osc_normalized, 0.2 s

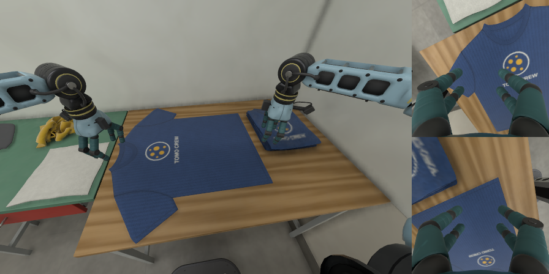R 481 -295 211, 0 0 -100, -92 39 0, 60, tips 19 -38 131, 19 38 131, -19 38 131, -19 -38 131. L 490 257 211, -1 -1 -100, 92 -39 0, 60, tips 19 38 131, 19 -38 131, -19 -38 131, -19 38 131. Base. Camera 134 -12 576, 69 -10 -71, -14 -99 0

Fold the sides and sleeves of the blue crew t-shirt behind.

[0.025, 0.001, -0.189, -0.001, 0.011, 0.188, -0.07, 0.000, 0.000, 0.000, 0.000, 0.000, 0.000, 0.000, 0.000, 0.000, 0.000, 0.000, 0.000, 0.000, 0.055, -0.187, 0.011, -0.007, 0.187, -0.06, 0.000, 0.000, 0.000, 0.000, 0.000, 0.000, 0.000, 0.000, 0.000, 0.000, 0.000, 0.000, 0.000, 0.000, 0.000]
